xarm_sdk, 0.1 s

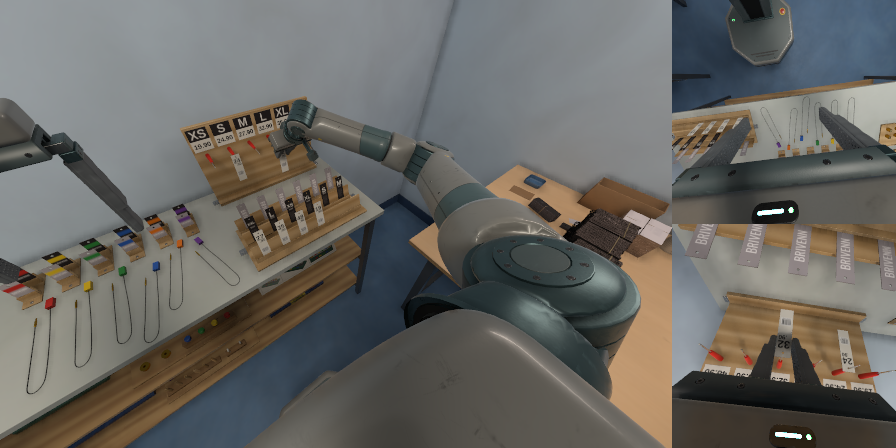R 815 -324 180, 70 0 -71, 0 100 0, 27. L 473 131 372, 0 0 -100, 0 100 0, 128. Base. Camera 119 -47 620, 53 -39 -75, -60 -80 0
right.set_servo_cartesian([815.4, -324.0, 179.6, 180.0, 44.5, 179.9])
right.set_gripper_position(182)
left.set_servo_cartesian([473.2, 130.6, 372.5, 179.9, -0.1, -180.0])
left.set_gripper_position(850)
base.move(0.0, 0.0, 0.0)

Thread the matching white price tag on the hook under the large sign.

right.set_servo_cartesian([827.2, -323.7, 179.2, 180.0, 44.6, 179.8])
right.set_gripper_position(163)
left.set_servo_cartesian([473.1, 130.4, 372.6, 179.9, -0.2, -180.0])
base.move(-0.1, 0.0, 0.0)
